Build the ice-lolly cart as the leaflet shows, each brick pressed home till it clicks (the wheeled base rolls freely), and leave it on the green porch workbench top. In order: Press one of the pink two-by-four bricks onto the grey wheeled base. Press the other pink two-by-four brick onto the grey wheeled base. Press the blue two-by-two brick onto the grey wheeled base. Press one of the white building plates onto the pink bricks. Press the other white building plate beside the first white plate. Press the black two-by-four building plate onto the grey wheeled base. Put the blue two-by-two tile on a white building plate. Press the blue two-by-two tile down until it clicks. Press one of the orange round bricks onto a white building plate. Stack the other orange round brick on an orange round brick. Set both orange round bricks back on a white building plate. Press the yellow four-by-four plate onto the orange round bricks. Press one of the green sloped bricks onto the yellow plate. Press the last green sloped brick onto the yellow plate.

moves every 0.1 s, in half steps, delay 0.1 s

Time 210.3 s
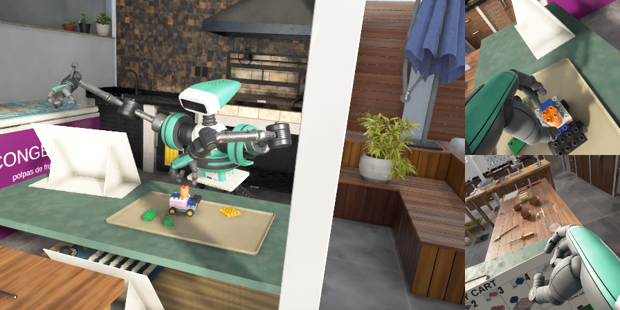C515 R322556632557557441428500430022t516521606i517573607m506544574r490540566l478539559e363569732 L463609564507597525596501472055t515498626i520406627m505448606r490459566l478461560e549566591

Li495488497m501508471
Li497495498
Lm500500496
hold
L509502501498500499500t500490502i500503501
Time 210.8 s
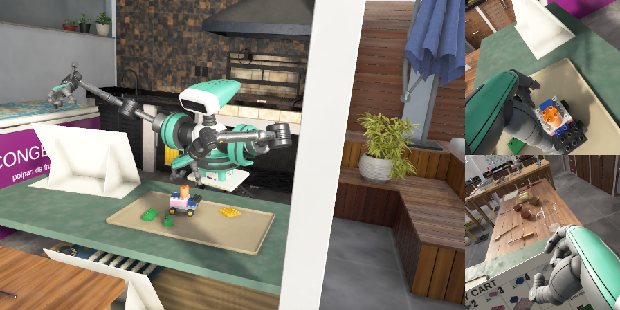C515 R322556632557557441428500430022t516521606i517573607m506544574r490540566l478539559e363569732 L463609564507597525596501472070t515512623i515398625m506456575r490459566l478461560e549566591

L528508503496498499500t500484501i499507500
L549516503492496501500t500485500i499511500
L565522505490494503500t500489495i500510498
L581528507488494503500t500491489i500510490
L593534508486494502500t501489484i501512483
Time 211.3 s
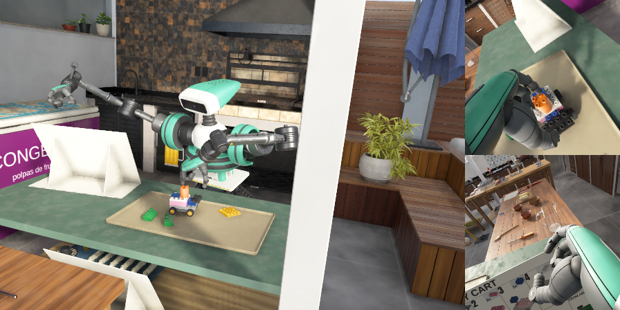C515 R322556632557557441428500430022t516521606i517573607m506544574r490540566l478539559e363569732 L475613565504598519597500476043t515492620i515412623m506456575r490459566l478461560e563570596

L599540507486494502500t501491487i501512485
L599542507487494501500t501491492i502509492
L593540508487494501500t500494497i500502502m500500499r500500499l501500499
L587542509488494499500t501485496i501508499m500500497r500500497l501500497
L577548509491496496500t502480493i502511498
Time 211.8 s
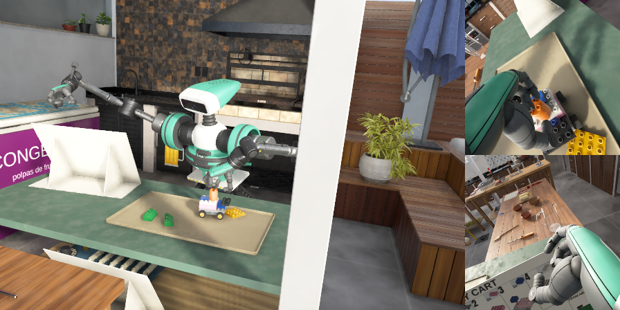C515 R322556632557557441428500430022t516521606i517573607m506544574r490540566l478539559e363569732 L498619566499600506598503482019t516478606i518433602m506456573r490459565l479461559e582589610

L569552503492496494500t502484495i501507501m500500497r500500497l501500497
L558540498492496497500t500509502i498491506m500500502r500500502l500500502
L551538497495496496500t497514504i497488506m500501505r500500503l500500502
L537536497t495516504i498489504m500502507r500500505l500500503
L520518497t495509501i499496501m500500503r500500503
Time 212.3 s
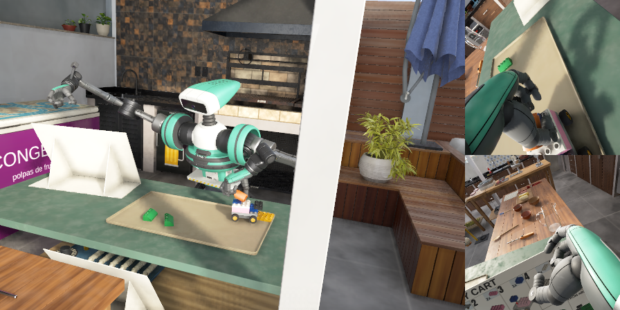C515 R322556632557557441428500430022t516521606i517573607m506544574r490540566l478539559e363569732 L512627567500600499599500485020t517478606i517428608m506457574r490459564l479461559e587604620

Lt498506502m500500501
Lm500499499r500501501
Lt501505501m500500499
L504508498502500501500t501505501
L504506498
L504502498t502506501
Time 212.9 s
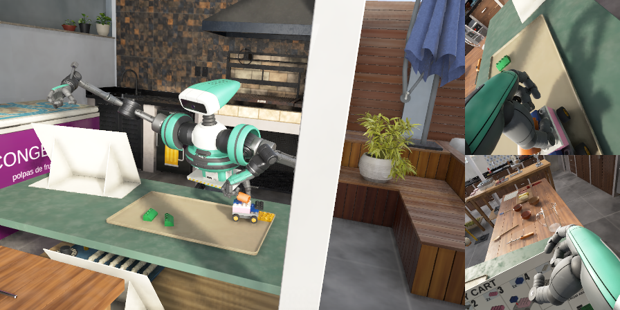C515 R321556632557557441428500430022t516521606i517573607m506544574r490540566l478539559e363569732 L512627567501600499599499485022t515479606i516427608m506456574r490460566l479461559e587604620

L504500498
L501498498
L500496500
L502494501t501501500
L502490501t501499500
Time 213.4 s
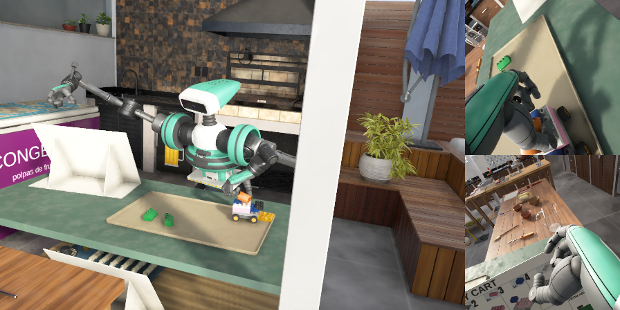C515 R322556632557557441428500430022t516521606i517573607m506544574r490540566l478539559e363569732 L513626567501600500599499485027t517484607i516427608m506457574r490460566l479461559e587603620

L500488503t500496500
L500488503t499496500
L500488503
L500486503
L500482503
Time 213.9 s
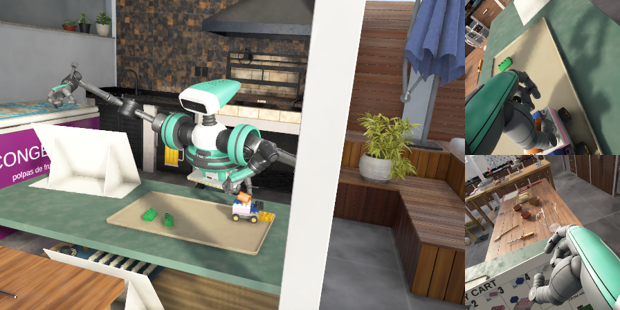C515 R322556632557557441428500430022t516521606i517573607m506544574r490540566l478539559e363569732 L513623568500600500599500485023t517480607i516427608m506457574r490460566l479461559e587603619

L500478503
L500476500
L500474500
L500472500
L500470500
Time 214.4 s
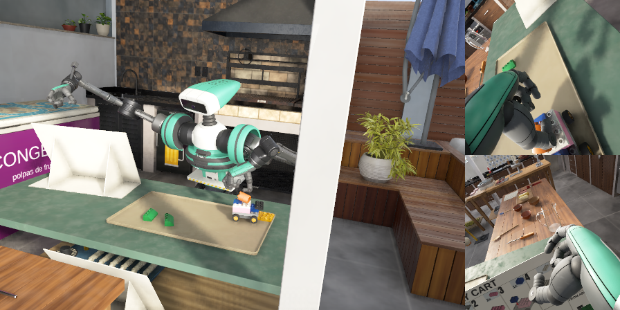C515 R322556632557557441428500430022t516521606i517573607m506544574r490540566l478539559e363569732 L513618568500600500599500485023t517480607i516427608m506457574r490460566l479461559e587601618

L500472500
L500482500
hold
hold
hold
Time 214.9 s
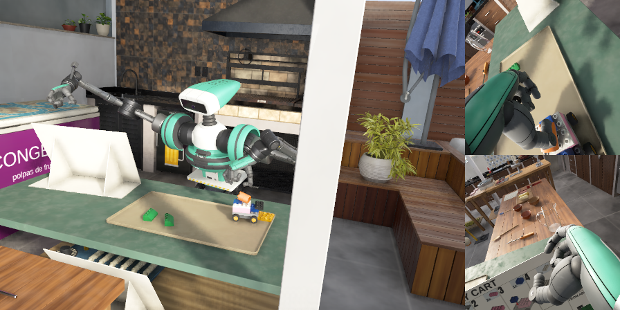C515 R322556632557557441428500430022t516521606i517573607m506544574r490540566l478539559e363569732 L513613568500600500599500485023t517480607i516427608m506457574r490460566l479461559e586599617

B496499500
B484496500
B468491500
B455488500
L504490515 B449486500
B451487499
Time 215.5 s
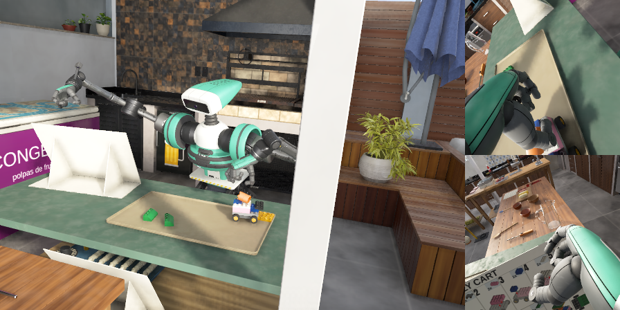C515 R325556645557557441428500430022t516521606i517573607m506544574r490540566l478539559e367569748 L516613581500600500599500485023t517480607i516427608m506457574r490460566l479461559e591599633

B462489499
B478494500
hold
hold
hold
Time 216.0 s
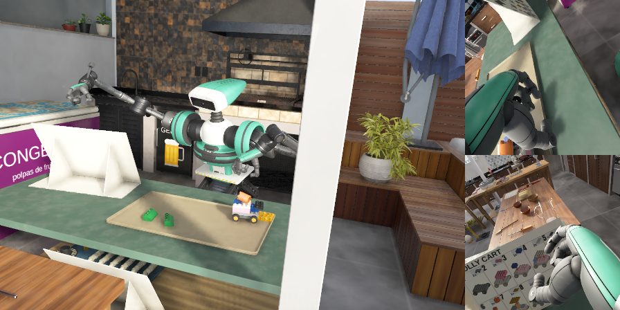C515 R329556659557557441428500431022t516521606i517573607m506544574r490540566l478539559e370569758 L520613595500600500599500485023t517480607i516427608m506457574r490460566l479461559e594600643

hold
hold
hold
hold
hold
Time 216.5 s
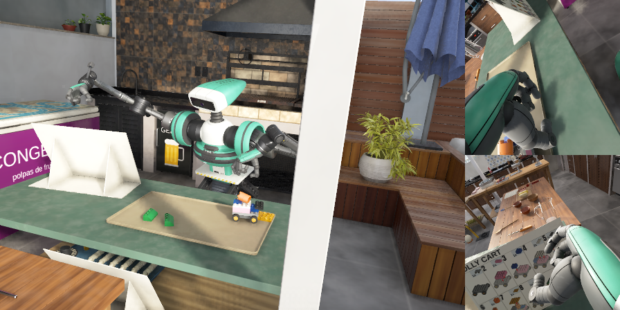C515 R329556659557557441428500430022t516521606i517573607m506544574r490540566l478539559e370569758 L520613595500600500599500485023t517480607i516427608m506457574r490460566l479461559e594599643

hold
hold
hold
Lt500502504i499496506
Lt501510513i498485515
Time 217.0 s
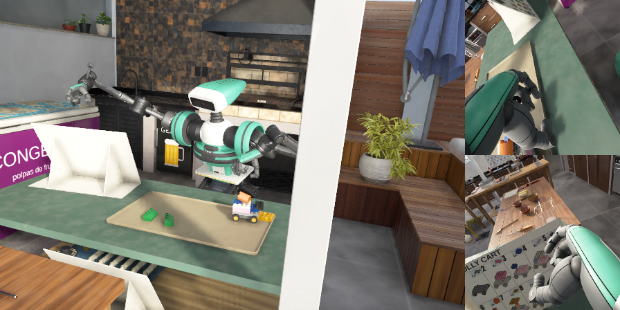C515 R329556658557557441428500430022t516521606i517573607m506544574r490540566l478539559e370569758 L520613594500600500599500485023t517480607i516427608m506457574r490460566l479461559e594599643

Lt500522517i498474516
Lt498527512i500476510
Lt499522504
Lt499511500i501493499
Lt499505499
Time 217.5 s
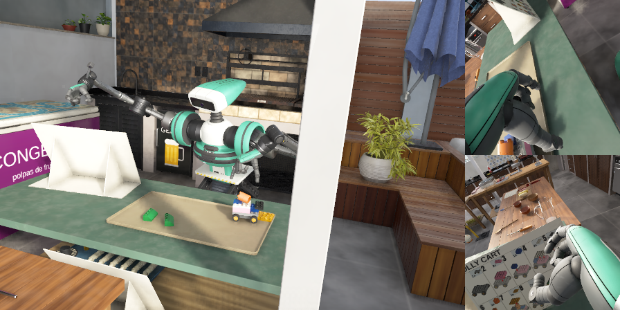C515 R329556658557557441428500430022t516521606i517573607m506544574r490540566l478539559e370569758 L520613594500600500599500485067t516509624i515397625m506457574r490460566l479461559e594599643

Lt499502499
L500496500500498500500t499496501i500504501
L499478494494492501500t500490501i500510502
L499464487486482502500t500485501i500511501
L499464474474468501500t500487500i500513500
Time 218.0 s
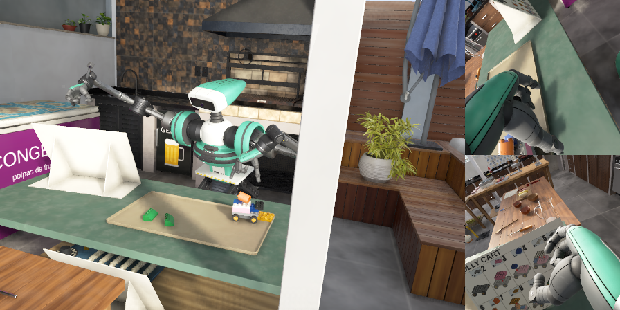C515 R329556658557557441428500430022t516521606i517573607m506544574r490540566l478539559e370569758 L520610593500600497599500488060t515505625i515402626m506457574r490460566l479461559e594599643

L497478466466456500500t500489500i500511500
L496488460462450498500t500489500i500512500
L495496459462448495500t500493500i500511500
L493500458463448490500t500495500i500505500
L492502460462448488500t500497500i500504500
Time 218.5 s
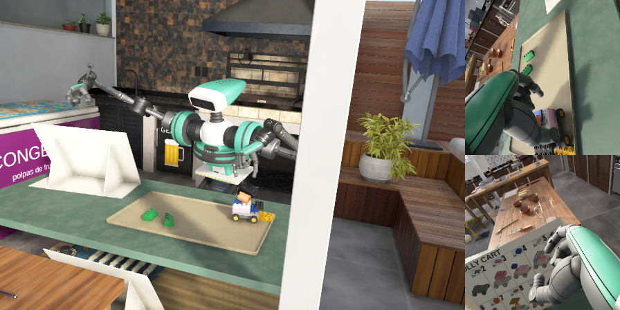C515 R329556658557557441428500430022t516521606i517573607m506544574r490540566l478539559e370569758 L520606583509595470596500527035t515488624i515420625m506457574r490460566l479461559e595603645

L490504459463448483500t500497500
L490506459465448480500t500497500
L490508456468450477500i500503500
L490508456470450473500t501492499i501509499m500500498r500500498l500500499
L490510453471448472500t500497500i500503500m500500499r501500500l501500500
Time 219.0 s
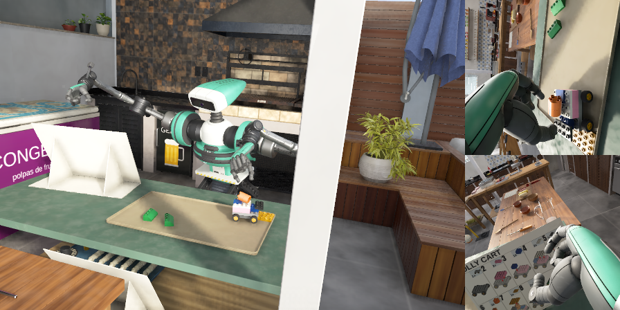C515 R329556658557557441428500430022t516521606i517573607m506544574r490540566l478539559e370569758 L519606572541579455575499566029t515484624i515423625m506457574r490460566l479461559e591591638

L490510453474450471500t500501500i500498500m500500501r500500501l501500500
L490516456479454470500t499503500m500500501r500500501l500500501e421420436
L491518464484462474500m500500501e425442446
L495514479492478484500e447468467
hold
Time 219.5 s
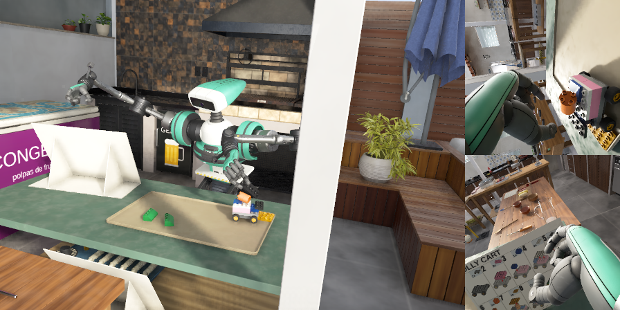C515 R329556658557557441428500430022t516521606i517573607m506544574r490540566l478539559e370569758 L518609562573558464545500589028t515483624i515423625m506457574r490460566l479461560e574573625

hold
hold
hold
hold
L500516500499506502500
